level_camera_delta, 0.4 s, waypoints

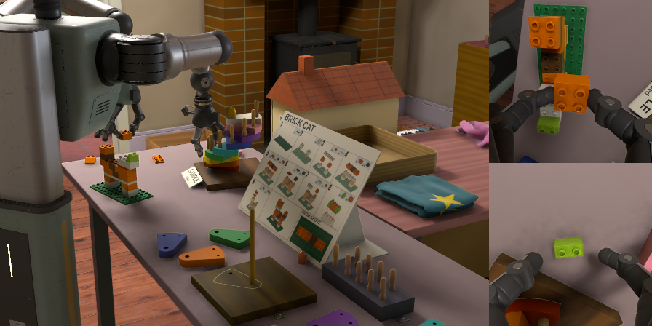R -128 711 2241, 4 100 5, 55 -7 83, 53, tips 0 -36 145, 23 103 129, 0 35 146, -23 102 129. L -352 580 1995, -6 100 -5, 76 8 64, 25, tips 0 23 144, 23 -77 146, 0 -20 146, -23 -78 145. Base. Camera 757, 0 32 95, 100 1 0

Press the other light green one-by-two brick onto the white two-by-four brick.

R500500500500500500501t500500500i500499500m500500500r500499501 L508517442500498500485t500476490i500500500m500535482r500500500 B500500500
